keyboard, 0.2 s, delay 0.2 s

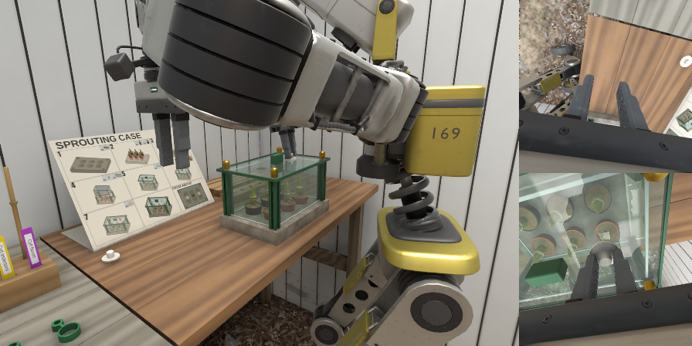R 93 167 894, 16 98 -13, 61 0 79, 20. L -138 91 455, 0 100 -1, -79 0 61, 31. Base. Camera 1156, -1 25 97, 100 2 0

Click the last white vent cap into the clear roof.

R> a1 r1 z7 L> a37 f32 w26
